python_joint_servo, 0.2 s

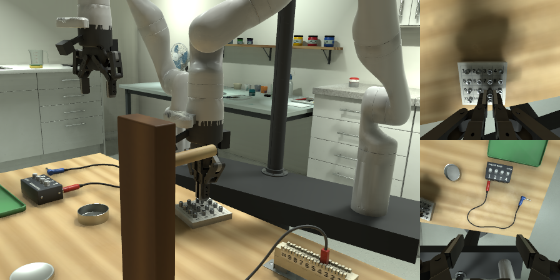R joints -18 27 -49 81 20 81 148, 495 -224 230, 0 0 -100, 0 -100 0, 85. L joints 9 40 -36 91 27 57 150, 481 74 54, 1 0 -100, -41 -91 0, 8. Camera 1087 494 347, -81 -54 -25, -56 83 3
right.servo_j([-0.306, 0.464, -0.859, 1.414, 0.350, 1.421, 2.590])
right.gripper.move(0.085)
left.servo_j([0.165, 0.699, -0.630, 1.595, 0.476, 0.996, 2.624])
left.gripper.move(0.008)

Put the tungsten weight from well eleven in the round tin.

left.servo_j([0.180, 0.701, -0.643, 1.496, 0.459, 1.088, 2.646])
left.gripper.move(0.000)
